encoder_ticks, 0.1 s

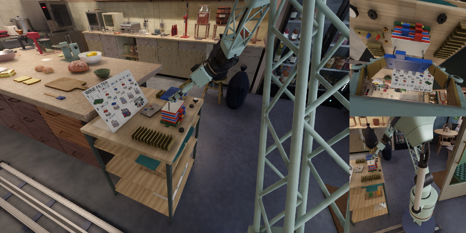R joints 20 28 112 68 47 -123, 825 -50 1041, 46 55 -70, -77 63 -1, 150. Torso joints 21. Base. Head -16 37. Camera 64 186 1465, 77 -23 -60, -28 -96 0
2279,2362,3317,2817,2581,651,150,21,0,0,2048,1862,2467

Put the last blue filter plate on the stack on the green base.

2276,2363,3318,2813,2574,655,141,21,0,0,2048,1863,2467
